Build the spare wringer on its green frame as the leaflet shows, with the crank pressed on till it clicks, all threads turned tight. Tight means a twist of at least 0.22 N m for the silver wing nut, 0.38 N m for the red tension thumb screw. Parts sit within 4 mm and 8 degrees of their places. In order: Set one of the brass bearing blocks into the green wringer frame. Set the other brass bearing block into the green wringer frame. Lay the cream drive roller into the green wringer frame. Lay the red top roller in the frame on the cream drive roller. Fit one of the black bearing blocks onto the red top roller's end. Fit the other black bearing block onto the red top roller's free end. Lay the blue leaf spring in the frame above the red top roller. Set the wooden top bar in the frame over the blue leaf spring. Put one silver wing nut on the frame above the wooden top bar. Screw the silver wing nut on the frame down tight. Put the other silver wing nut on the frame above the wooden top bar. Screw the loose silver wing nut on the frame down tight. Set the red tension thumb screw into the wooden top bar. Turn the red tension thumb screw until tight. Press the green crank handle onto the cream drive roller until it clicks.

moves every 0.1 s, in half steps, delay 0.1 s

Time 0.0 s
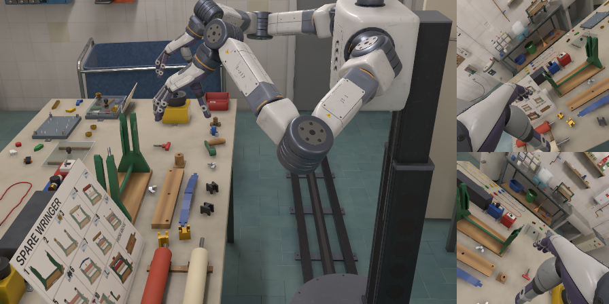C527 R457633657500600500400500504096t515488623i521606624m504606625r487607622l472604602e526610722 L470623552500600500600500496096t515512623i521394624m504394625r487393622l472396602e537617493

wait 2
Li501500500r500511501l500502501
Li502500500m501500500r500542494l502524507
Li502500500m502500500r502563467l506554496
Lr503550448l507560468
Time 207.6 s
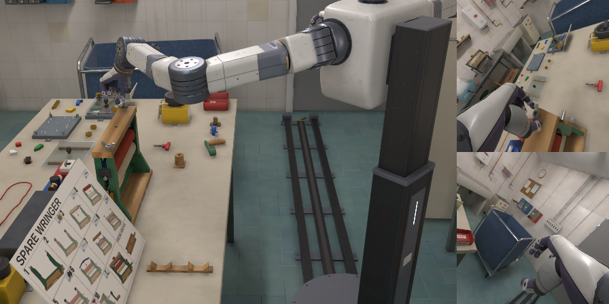C527 R590635793470587539447450569052t515513624i524580625m507580625r490540566l478539559e694594727 L411651644501600500574499433013t515474625i515433625m507457574r490460566l478461559e474604558

L500498500500550500500
L500500500500550500500
L500500500500550500500
L502500501500548500500
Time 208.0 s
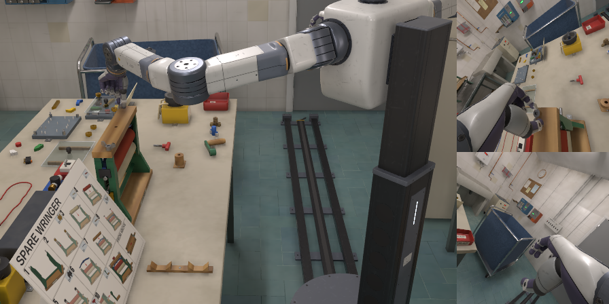C527 R590635793470587539447450569052t515513624i524580625m507580625r490540566l478539559e694594727 L411651644501600499542499409014t519474625i515432625m507457574r490460566l478461559e474605560

L504500502502532501500t494499499
Lt492499499
L504500502500504500500t491498499i501503500
Lt490498499
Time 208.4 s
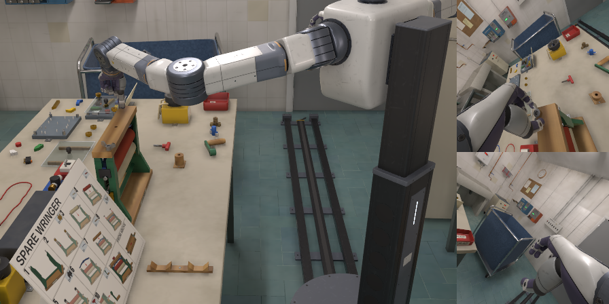C527 R590635793470587539447450569052t515513624i524580625m507580625r490540566l478539559e694594727 L411651644500600500526500403014t521474624i514432625m507457574r490460566l478461559e473606563

Lt489498499
Lt488498499
L504500502t487497499i501504500
hold
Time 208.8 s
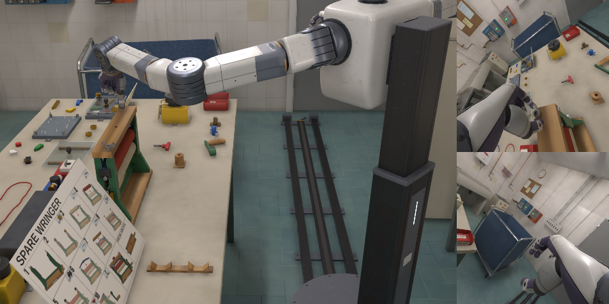C527 R590635793470587539447450569052t515513624i524580625m507580625r490540566l478539559e694594727 L411651644500600500526500403015t519474624i514432626m507457574r490460566l478461559e473606564

Lt487497498i501504499
hold
L502502501500514500500t488496498i502504499
L502500501500534500500t488496498
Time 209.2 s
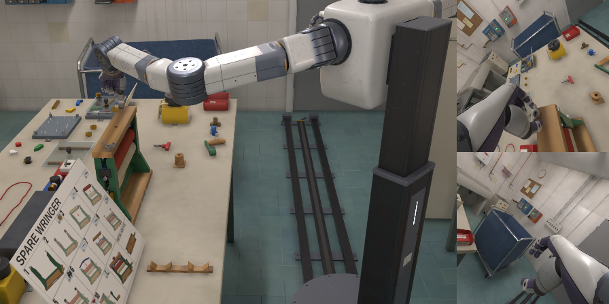C527 R590635793470587539447450569052t515513624i524580625m507580625r490540566l478539559e694594727 L411651644500600500526500403014t517474624i515432626m507457574r490460566l478461559e473606563

L502500501500536500500t487496498
Li502505499
hold
Lt486496498i502506499
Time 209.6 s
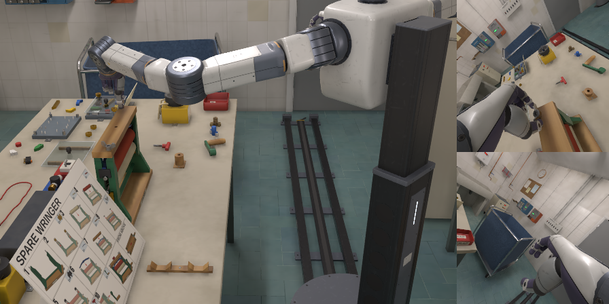C527 R590635793470587539447450569052t515513624i524580625m507580625r490540566l478539559e694594727 L411651644500600500510500400014t517474624i514432626m507457574r490460566l478461559e472607567

hold
hold
L502500501498494499500t485503498i502498499
L502500501498482499500t484518498i503484499e500488487
L502498501500472500500t484525497i504477499
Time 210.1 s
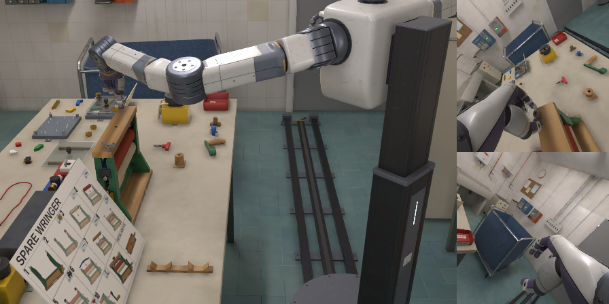C527 R590635793470587539447450569052t515513624i524580625m507580625r490540566l478539559e694594727 L411651644501600500514499401016t515475624i515431625m507457574r490460566l478461559e472607567

L500492500502466501500t488524497i504477499
L498478499500464500500t507509500i499491500
L498464504499464502500t513500502i497500501
L501460528500476509500t512496502
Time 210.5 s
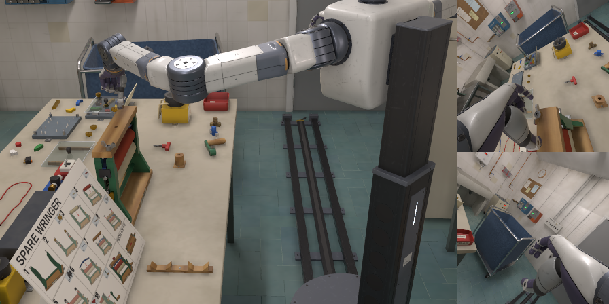C527 R590635793469587539447450569052t515513624i524580625m507580625r490540566l478539559e694594727 L411649644501600500534500406053t503500622i518407624m507457574r490460566l478461559e473604562

L506468553500492518500
L510484575499508524500
L509494586497518528500
L512502590497524528500
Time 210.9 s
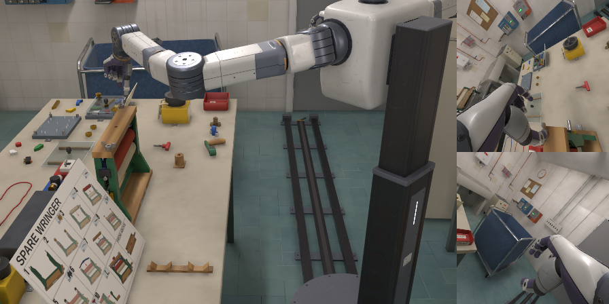C527 R590635793470587539447450569052t515513624i524580625m507580625r490540566l478539559e694594727 L412642655488599499540504409047t515496624i515410626m507457574r490460566l478461559e472603565

L513502588499526529500
L517502588500526530500
L522500588500524530500
L528502589501522532500e497508546
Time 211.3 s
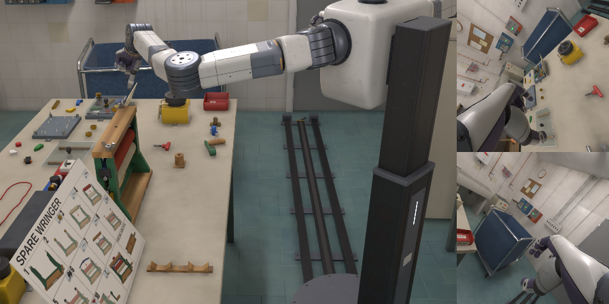C527 R590635793470587539447450569052t515513624i524580625m507580625r490540566l478539559e694594727 L414642674468595502522509403047t515496624i515410626m507457574r490460566l478461559e470606575

L533502587501522532500e498506542
L541502582501520532500
L545506573500518534500
L554518562499514533500
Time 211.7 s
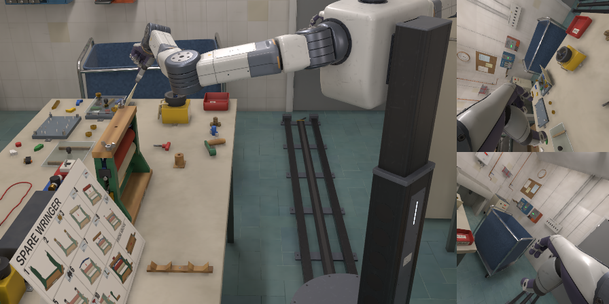C527 R590636793470587539447450569052t515513624i524580625m507580625r490540566l478539559e694594727 L421642692448585508504513401047t515496624i515410626m507457574r490460566l478461559e470608585

L557532550497510532500
L546564528497506523500
L532592508494502515500
L522610493494500508500
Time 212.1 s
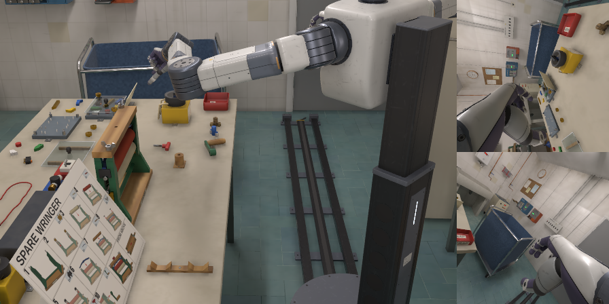C527 R590636793470587539447450569052t515513624i524580625m507580625r490540566l478539559e694594727 L430651701433573510496510401047t515496624i515410626m507457574r490460566l478461559e471614590

L520610492495500506500e514546503
L520610492495498506500
L522608493494498508500
L524612492494500508500
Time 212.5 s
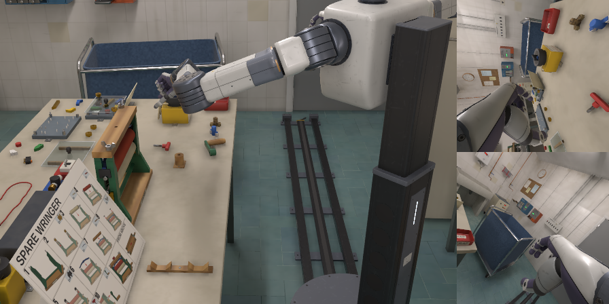C527 R590635793470587539447450569052t515513624i524580625m507580625r490540566l478539559e694594727 L434674699429570507496505400047t515496624i515410626m507457574r490460566l478461559e474624591

L520608492495500506500
L520604492495498506500
L519594494495498506500
L514572494e523534512
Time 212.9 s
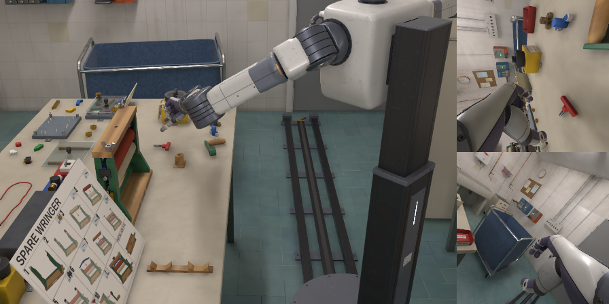C527 R590635793470587539447450569052t515513624i524580625m507580625r490540566l478539559e694594727 L438694698426567504496501400047t515496624i515410626m507457574r490460566l478461559e480636594

L509550496498500504500e514520507
L505524498
hold
L500500500
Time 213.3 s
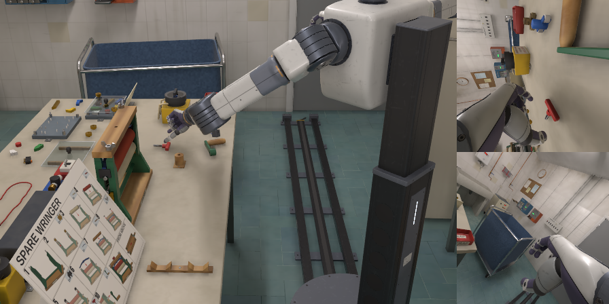C527 R590636793470587539447450569052t515513624i524580625m507580625r490540566l478539559e694594727 L440705697424565502497500400047t515496624i515410626m507457574r490460566l478461559e484642596

hold
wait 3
L499516502
L499532502498500499500
L500542500
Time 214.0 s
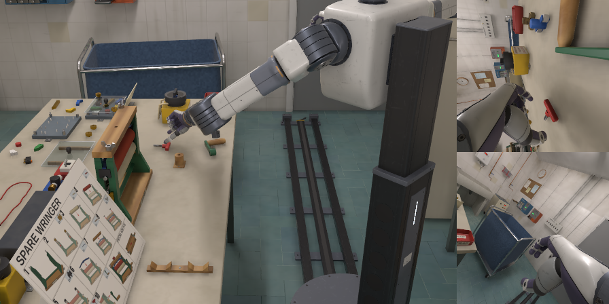C527 R590635793470587539447450569052t515513624i524580625m507580625r490540566l478539559e694594727 L440707697425566502497499400047t515496624i515410626m507457574r490460566l478461559e484642596

L500538500
L500536500
L500528500
L501518498
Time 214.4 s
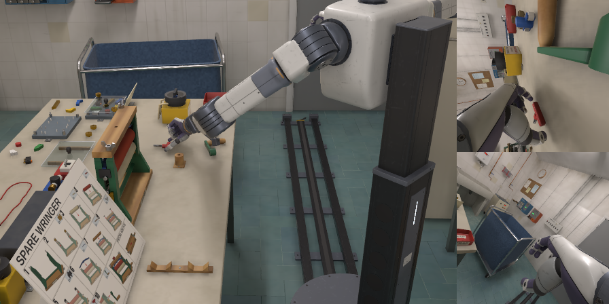C527 R590635793470587539447450569052t515513624i524580625m507580625r490540566l478539559e694594727 L440715697425566502497499400047t515496624i515410626m507457574r490460566l478461559e487646599

hold
hold
hold
Lt501494500i501506500
Lt501488500i501512500
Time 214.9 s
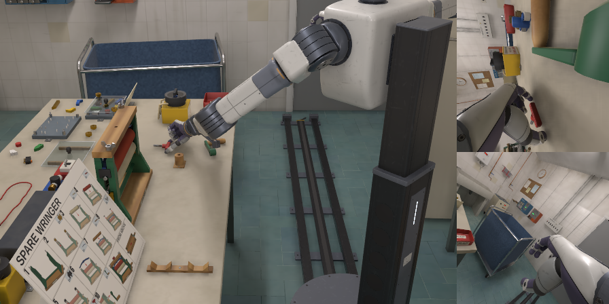C527 R590635793470587539447450569052t515513624i524580625m507580625r490540566l478539559e694594727 L440716697425566502497499400047t515496624i514410625m507457574r490460566l478461559e488647599

Lt500488500
Lt500490500i500512500
Lt501494500i501507500r500500499
Lt502487498i502515498m500500497r500500497l501500497
Lt502480497i503521497
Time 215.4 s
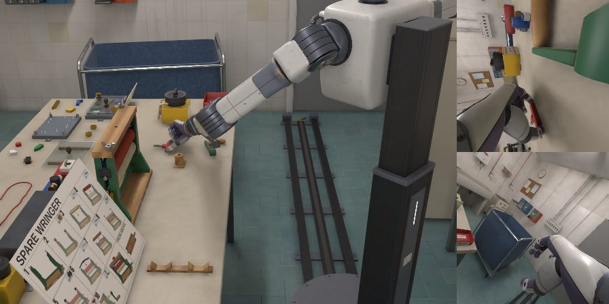C527 R590635793469587539447450569052t515513624i524580625m507580625r490540566l478539559e694594727 L440716697425566502497499400033t514486624i514419625m507457574r490460566l478461559e488647599

Lm500500497r500500497
Lt502477496i503523496m500500497r500500497l501499498
Lm500500497l501499498
Lm500500497r500500497l500500498
Lm500500497l500500498
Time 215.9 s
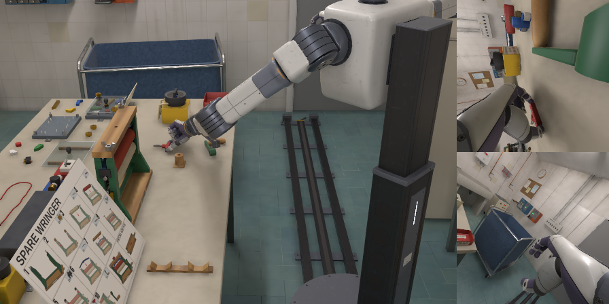C527 R590635793469587539447450569052t515513624i524580625m507580625r490540566l478539559e694594727 L440716697425566502497499400031t514485624i514420625m507457568r490460561l479460555e488647599

L499490502m500500497r500499497l500500498
L497468501
L497442501501498498500m500499497r500499498l500499498
L498428495
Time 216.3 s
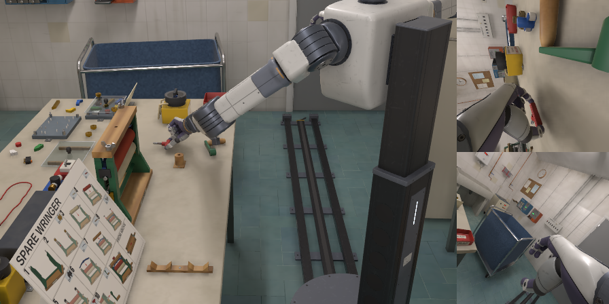C527 R590636793470587539447450569052t515513624i524580625m507580625r490540566l478539559e694594727 L440712697425566502497499400031t515485624i515420625m507457565r490459558l479460553e487646598

L495414488504498493500
L490404477505494487500m500499499r499499499l500499499e461444457
L485396468508492484500e461438453
L485394463508490484500e466438448
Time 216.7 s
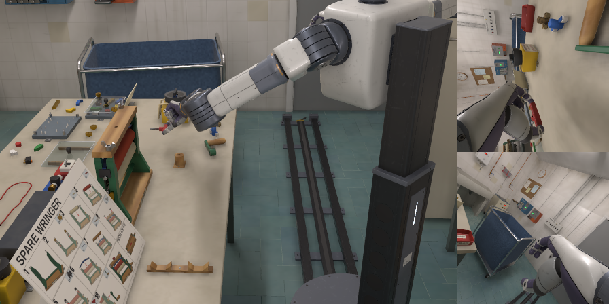C527 R590635793469587539447450569052t515513624i524580625m507580625r490540566l478539559e694594727 L439694694429570501500502400032t515485624i515420625m507455563r490458556l478459551e481637592

L485394463508490484500
L485392463509490482500
L485394463509492482500
L485392463509492482500
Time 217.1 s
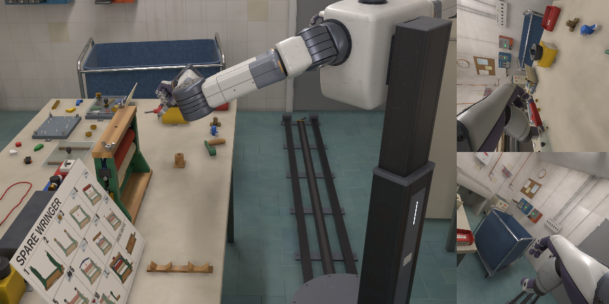C527 R590635793469587539447450569052t515513624i524580625m507580625r490540566l478539559e694594727 L436672686438578502508508401032t515485624i515420625m507455563r490458556l478458551e475625581

L485392460507490481500
L485392460507490481500
L482402457511488479500e496450460
L479418449513486475500e502454449
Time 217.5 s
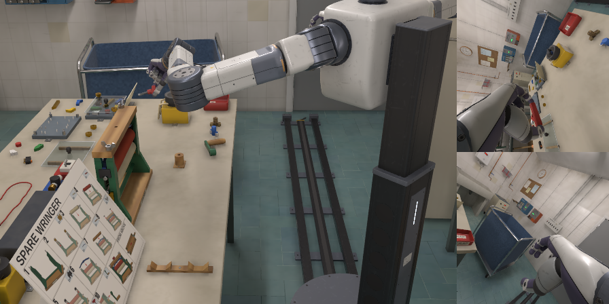C527 R590635793469587539447450569052t515513624i524580625m507580625r490540566l478539559e694594727 L434650678448585503515513402032t515485624i515420625m507455563r490458556l478458551e473614572

L476438438515484472500
L474462432516484470500
L475480431517484468500
L473492430517484468500
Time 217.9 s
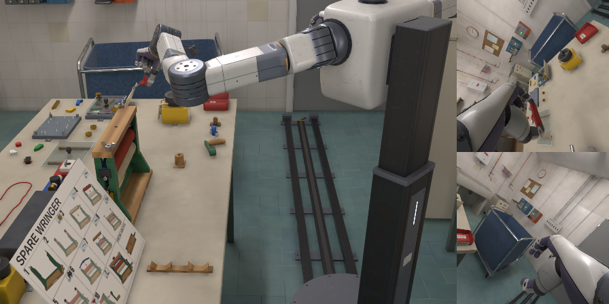C527 R590636793469587539447450569052t515513624i524580625m507580625r490540566l478539559e694594727 L430639667463593508527519406032t515485624i515420625m507455563r490458556l478458551e474606561

L473498430517484468500
L474498432516484470500
L475500431516482470500
L475500431517482468500
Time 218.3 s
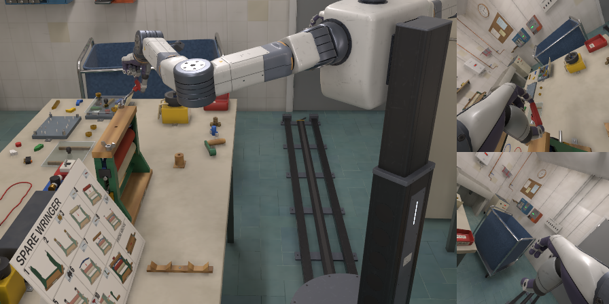C527 R590635793469587539447450569052t515513624i524580625m507580625r490540566l478539559e694594727 L425638651486597517545522413032t515485624i515420625m507455563r490458556l478458551e478602549

L474500428517484468500
L475500431516484470500
L475502431515484467500
L475502431517484468500
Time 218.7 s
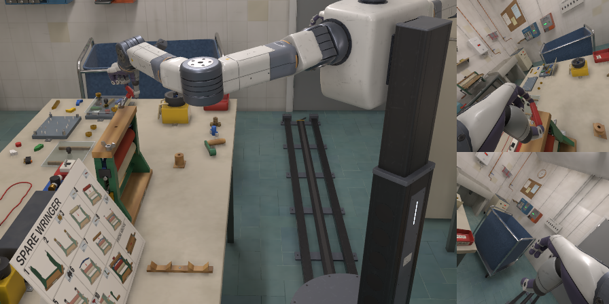C527 R590635793469587539447450569052t515513624i524580625m507580625r490540566l478539559e694594727 L421638637505596528560520422032t515485624i515420625m507455563r490458556l478458551e483598540

L475502431516484470500
L476502429516482470500
L478502430517484468500
L476502429517484468500
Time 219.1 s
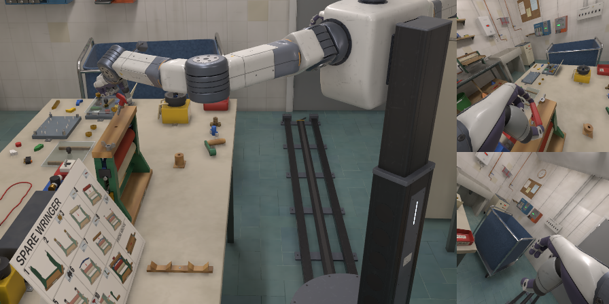C527 R590635793469587539447450569052t515513624i524580625m507580625r490540566l478539559e694594727 L417639623521589541572514432032t515485624i515420625m507455563r490458556l478458551e487595535

L477502432517484468500
L477502432517484468500
L480504438515486472500t503478496r500499500
L484504449511488479500
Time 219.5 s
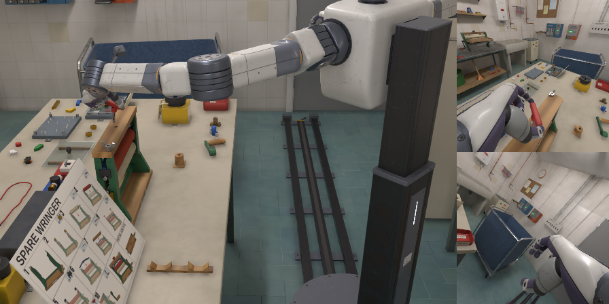C527 R590635793469587539447450569052t515513624i524580625m507580625r490540566l478539559e694594727 L413639609535576554582504442032t515485624i515420625m507455563r490458556l478458551e488594533

L488502467506492485500
L497500485
hold
L502500501500500500500
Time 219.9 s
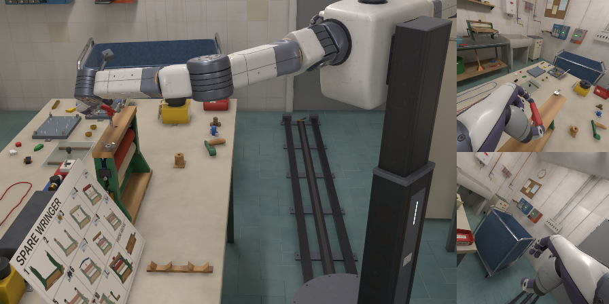C527 R590635793470587539447450569052t515513624i524580625m507580625r490540566l478539559e694594727 L411639603538571559584499446032t516485624i515420625m507455563r490457556l478458551e488594533

hold
hold
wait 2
L509498509501502503500
L517498515500502504500
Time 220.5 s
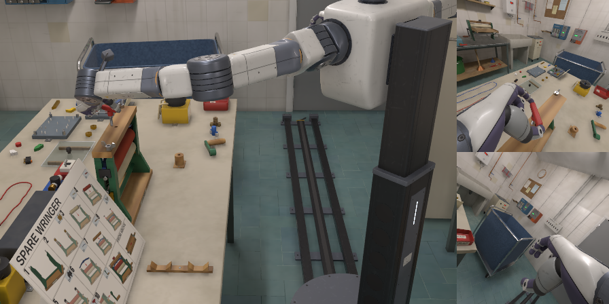C527 R590635793470587539447450569052t515513624i524580625m507580625r490540566l478539559e694594727 L411639603538571559584499446032t516485624i515420625m507455563r490457556l478458551e488594533

L515504510500502504500
L507512504
L502518501
L499516502
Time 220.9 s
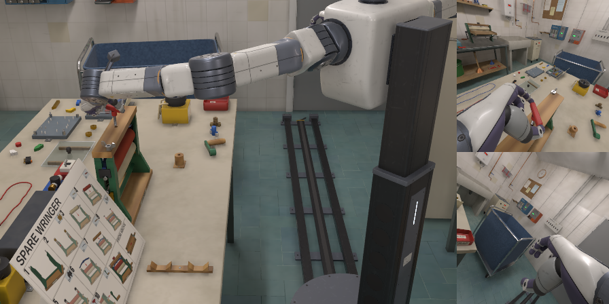C527 R590635793469587539447450569052t515513624i524580625m507580625r490540566l478539559e694594727 L414640605537572559584501445032t516485624i515420625m507455563r490457556l478458551e489592532

L500510500
hold
hold
L500498500
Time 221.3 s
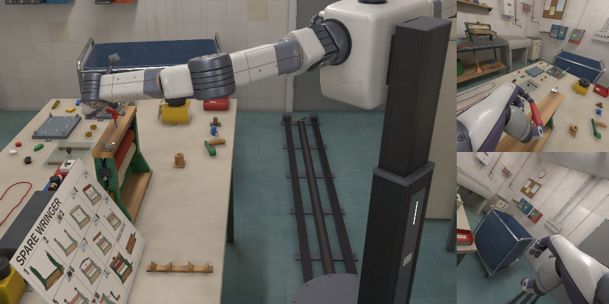C527 R590635793470587539447450569052t515513624i524580625m507580625r490540566l478539559e694594727 L414642605537572559584501445032t516485624i515420625m507455563r490457556l478458551e489593532

hold
hold
hold
L500510500t500478496
L500518500
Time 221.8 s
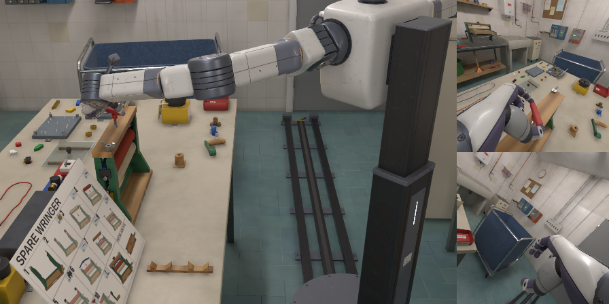C527 R590635793470587539447450569052t515513624i524580625m507580625r490540566l478539559e694594727 L413642605537572559584501445032t516485624i515420625m507455563r490457556l478458551e489593532

L500522500
L500518500
L500510500
hold
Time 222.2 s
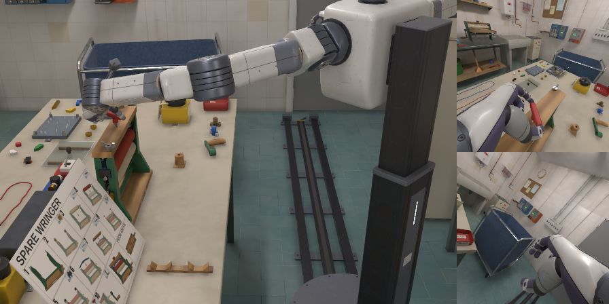C527 R590635793470587539447450569052t515513624i524580625m507580625r490540566l478539559e694594727 L414646605537572559584501445032t515485624i515420625m507455563r490457556l478458551e489594533

hold
Lt500489499i501512499
Lt500501500i500501500
Lt500502500i500498500
L500502500t500504500i500496500
Lt500507500i500494500m500501503r500501502l500501501
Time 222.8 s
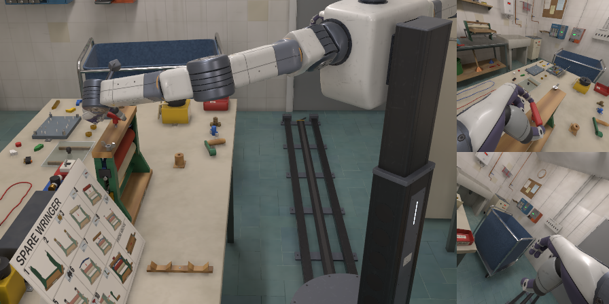C527 R590635793470587539447450569052t515513624i524580625m507580625r490540566l478539559e694594727 L414646605538572559584501445035t516487624i515417626m507455563r490457556l478458551e488594533

Lt499506500m500501506r500502504l501503503
Li500499500r500501503l500501504
Lm500500506r500501506l500501503
Lm500500505l500499504
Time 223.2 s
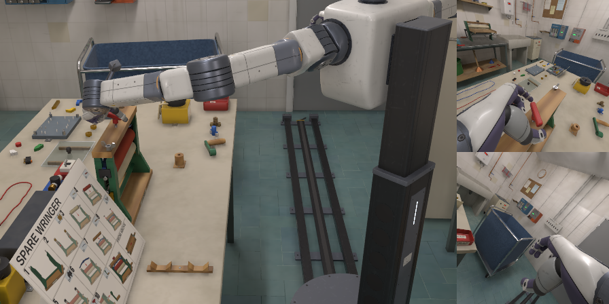C527 R590635793470587539447450569052t515513624i524580625m507580625r490540566l478539559e694594727 L414646605537572559584501445043t515493624i515413626m507456568r490459560l478460554e489594533

Lm500501505r500501505l501501504
Lr500500502l501501504
Lt500499500r500500502
L500500500496496500500
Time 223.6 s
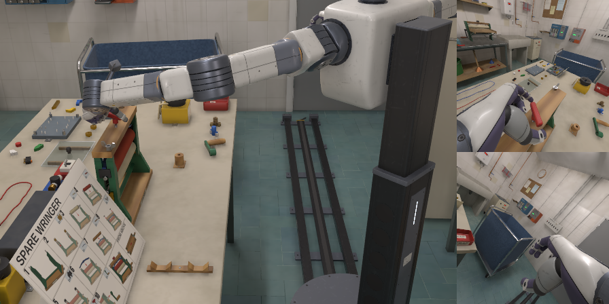C527 R590635793470587539447450569052t515513624i524580625m507580625r490540566l478539559e694594727 L414646605537572559584501445043t515493624i515413626m507457574r490460565l479461559e489594533

L502500501488490501500
L504498502483482502500
L504496502478478504500
L505496503475476505500
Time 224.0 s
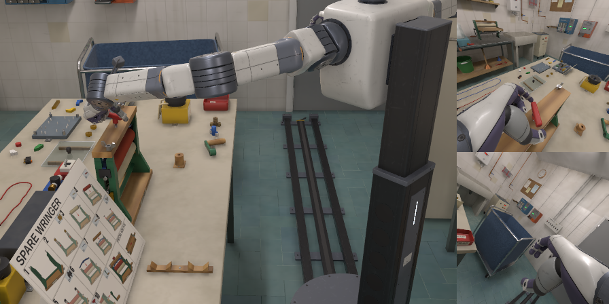C527 R590635793470587539447450569052t515513624i524580625m507580625r490540566l478539559e694594727 L414646605532577555588498453042t515493624i515413626m507457574r490460566l479461560e490592531

L504496505472476506500
L502498505472474506500
L502498505473474504500e502498496
L503498504473476504500
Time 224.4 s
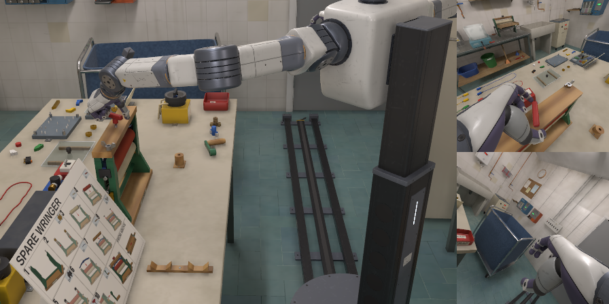C527 R590635793470587539447450569052t515513624i524580625m507580625r490540566l478539559e694594727 L414646606520588543595493470042t515493624i515413626m507457574r490460566l479461560e493587529

L500496504475476505500
L501500503473474504500
L502500505473474504500
L502498505472474506500
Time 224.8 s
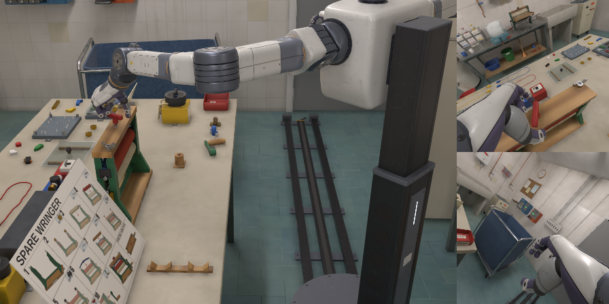C527 R590635793470587539447450569052t515513624i524580625m507580625r490540566l478539559e694594727 L414646606511595529599492489042t515493624i515413626m507457574r490460566l479461560e492588529

L500498504472474506500
L500500504472474506500
L500500504475476505500
L500498504478478504500
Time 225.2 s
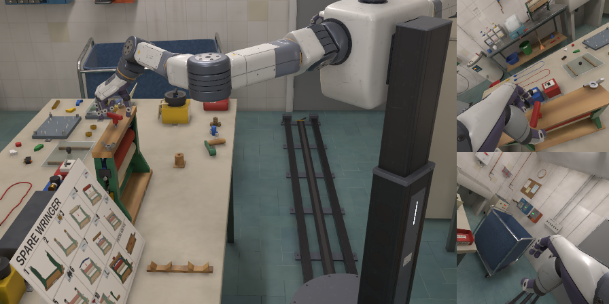C527 R590635793470587539447450569052t515513624i524580625m507580625r490540566l478539559e694594727 L414646606503599511600496509042t515493624i515413626m507457574r490460566l479461560e488594534

L500498504480482503500
L501500503486488502500
hold
hold
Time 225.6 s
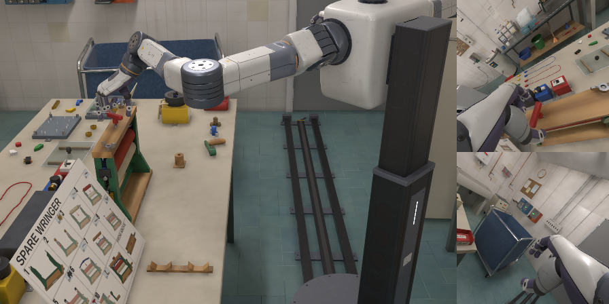C527 R590636793470587539447450569052t515513624i524580625m507580625r490540566l478539559e694594727 L414645606501600500598499520042t515493624i515413626m507457574r490460566l479461560e483600540

L500502500500500500500
hold
L502500501
hold
hold
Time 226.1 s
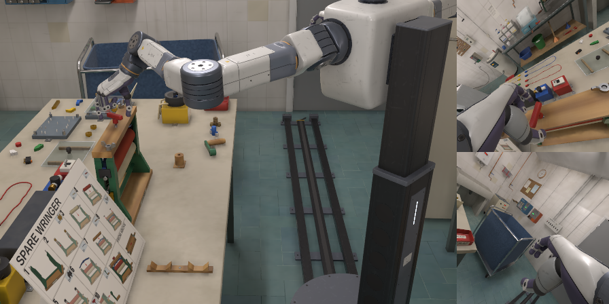C527 R590635793470587539447450569052t515513624i524580625m507580625r490540566l478539559e694594727 L414645606501600500598499520042t515493624i515413626m507457574r490460566l479461560e483600541

hold
L500502500t500489500i500511500
L499502502
L499502502t500489500i500511500
Lt500493500
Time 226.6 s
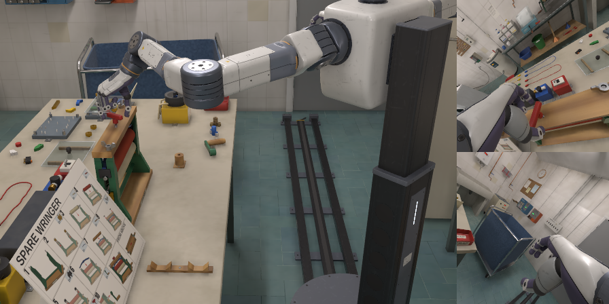C527 R590635793470587539447450569052t515513624i524580625m507580625r490540566l478539559e694594727 L414645606501600500598499520034t515487624i515419626m507457574r490460566l479461560e483600541

Lt500498500i500504500
Lt500498500
Lt500498499i500505499
L500500500500508500500t501492498i501510498m500500498r500500498l500499498
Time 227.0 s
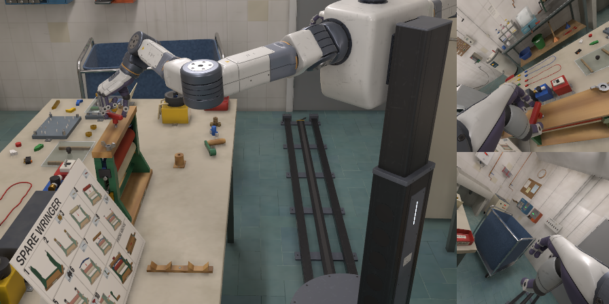C527 R590635793470587539447450569052t515513624i524580625m507580625r490540566l478539559e694594727 L414646607501600500598499520022t515479624i515428626m507457574r490460566l479461560e483600541

L500500500500544500500t500499500i500499500m499500500r500501500l500499500
L500500500500582500500i500497501r500500501l500500501
L502500501503596499500i499496501r500500501
L502500501503592499500t497502500i500498500
